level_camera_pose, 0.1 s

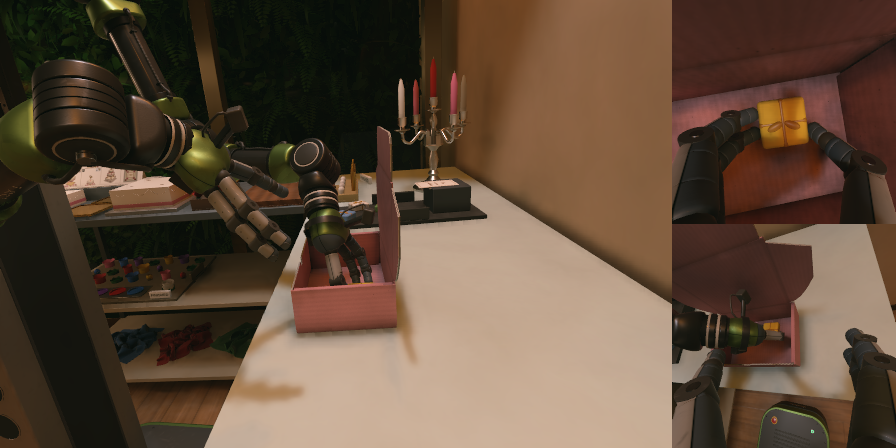R -91 131 470, 67 71 21, 6 23 -97, 126, tips 0 -75 145, 12 74 147, -12 74 146. L 11 306 568, 34 93 -11, -28 0 -96, 51, tips 0 34 145, 12 -36 147, -12 -33 146. Base. Camera 331, -3 31 95, 100 8 0
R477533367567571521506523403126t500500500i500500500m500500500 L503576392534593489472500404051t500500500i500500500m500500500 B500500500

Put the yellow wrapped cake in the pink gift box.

Rt500501500 L503577392534593489471500404054t500502500i500498500m500497500
